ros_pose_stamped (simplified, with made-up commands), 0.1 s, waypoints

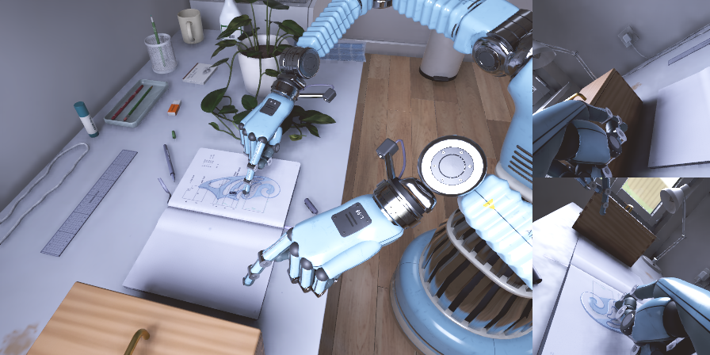R 568 -360 760, 8 4 -100, 91 41 9, 0, tips 35 119 85, 32 167 127, 6 62 69, -9 58 63, -21 58 56. L 668 -56 849, 4 -1 -100, -98 21 -4, 0, tips 34 -119 86, 32 -167 127, 6 -63 69, -9 -58 63, -22 -57 57. Camera 821 144 1317, -32 -61 -73, -87 50 -4
right_pose: {position: {x: 0.5682, y: -0.3600, z: 0.7598}, orientation: {x: 0.543, y: 0.838, z: 0.041, w: 0.024}}
right_gripper: {position: 0.0000}
right_thumb: {thumb_x: 0.0347, thumb_y: 0.1188, thumb_z: 0.0852}
right_index: {index_x: 0.0317, index_y: 0.1667, index_z: 0.1273}
right_middle: {middle_x: 0.0063, middle_y: 0.0622, middle_z: 0.0689}
right_ring: {ring_x: -0.0091, ring_y: 0.0580, ring_z: 0.0630}
right_little: {little_x: -0.0211, little_y: 0.0575, little_z: 0.0564}
left_pose: {position: {x: 0.6676, y: -0.0559, z: 0.8491}, orientation: {x: -0.627, y: 0.779, z: -0.016, w: 0.015}}
left_gripper: {position: 0.0000}
left_thumb: {thumb_x: 0.0345, thumb_y: -0.1194, thumb_z: 0.0859}
left_index: {index_x: 0.0318, index_y: -0.1667, index_z: 0.1274}
left_middle: {middle_x: 0.0057, middle_y: -0.0627, middle_z: 0.0687}
left_ring: {ring_x: -0.0093, ring_y: -0.0579, ring_z: 0.0633}
left_little: {little_x: -0.0217, little_y: -0.0573, little_z: 0.0567}

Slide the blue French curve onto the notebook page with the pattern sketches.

right_pose: {position: {x: 0.5683, y: -0.3603, z: 0.7650}, orientation: {x: 0.544, y: 0.838, z: 0.036, w: 0.023}}
right_thumb: {thumb_x: 0.0342, thumb_y: 0.1195, thumb_z: 0.0861}
right_index: {index_x: 0.0314, index_y: 0.1635, index_z: 0.1294}
right_middle: {middle_x: 0.0059, middle_y: 0.0620, middle_z: 0.0686}
right_ring: {ring_x: -0.0094, ring_y: 0.0583, ring_z: 0.0630}
right_little: {little_x: -0.0210, little_y: 0.0575, little_z: 0.0567}
left_pose: {position: {x: 0.6633, y: -0.0506, z: 0.8560}, orientation: {x: -0.627, y: 0.779, z: -0.015, w: 0.014}}
left_thumb: {thumb_x: 0.0347, thumb_y: -0.1194, thumb_z: 0.0862}
left_index: {index_x: 0.0319, index_y: -0.1667, index_z: 0.1275}
left_middle: {middle_x: 0.0058, middle_y: -0.0627, middle_z: 0.0703}
left_ring: {ring_x: -0.0094, ring_y: -0.0580, ring_z: 0.0631}
left_little: {little_x: -0.0213, little_y: -0.0573, little_z: 0.0566}
